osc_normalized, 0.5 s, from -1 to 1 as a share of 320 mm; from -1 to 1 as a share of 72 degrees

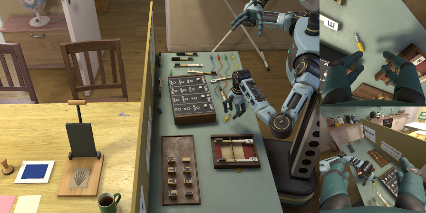R 361 88 483, 30 87 -39, 94 -34 -4, 112, tips 19 -66 131, 19 66 131, -19 66 131, -19 -66 131. L 374 245 85, 7 8 -99, -74 68 0, 42, tips 19 29 132, 19 -29 131, -19 -29 131, -19 29 131. Base. Camera 417 1523 1264, 19 -72 -67, -97 -22 -4

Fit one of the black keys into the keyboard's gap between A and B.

[0.000, -0.001, 0.000, 0.000, 0.000, 0.000, -1.00, 0.000, 0.000, 0.000, 0.000, 0.000, 0.000, 0.000, 0.000, 0.000, 0.000, 0.000, 0.000, -0.011, -0.290, 0.010, 0.084, -0.122, -0.249, 0.24, 0.000, 0.000, 0.000, 0.000, 0.000, 0.000, 0.000, 0.000, 0.000, 0.000, 0.000, 0.000, 0.000, 0.000, 0.000]
